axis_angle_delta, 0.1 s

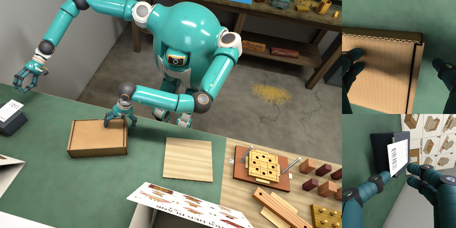R 636 -566 125, 90 5 -44, 44 3 90, 24, tips 0 -21 145, 12 20 147, -12 20 147. L 537 -64 77, 13 -19 -97, -55 80 -23, 105, tips 0 61 146, 12 -61 146, -12 -62 146. Base. Camera 966 380 962, -55 -24 -80, -48 87 7

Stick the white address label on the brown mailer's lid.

right position: 0.2 0.0 -0.3; rotation: 0.34 0.90 -0.28 0.2; gripper: 2.4; thumb: 0.0 -0.1 0.0; index: 0.0 0.0 0.0; middle: 0.0 0.0 0.0
left position: -0.1 0.1 -0.5; rotation: 0.72 0.69 -0.02 2.2; gripper: 9.0; thumb: 0.0 0.0 0.0; index: 0.0 0.7 0.1; middle: 0.0 1.0 0.2
base: 0.0 0.0 0.0
